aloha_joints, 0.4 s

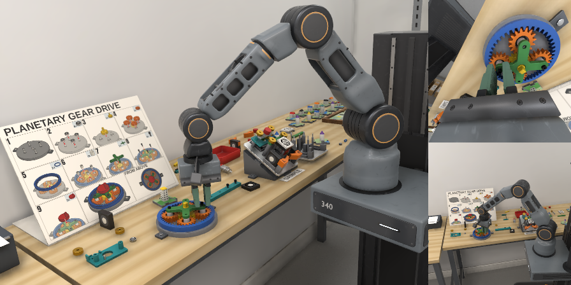R joints 25 30 102 0 48 94, 477 -199 58, 0 0 -100, 87 -49 0, 15. Torso joints 475. Base. Camera 1013 544 482, -59 -75 -29, -77 63 -7
[0.444, 0.521, 1.778, -0.007, 0.844, 1.647, 0.16, 0.475, 0.000, 0.000, 0.000]

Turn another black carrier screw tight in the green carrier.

[0.443, 0.516, 1.788, -0.008, 0.838, 1.745, 0.23, 0.475, 0.000, 0.000, 0.000]
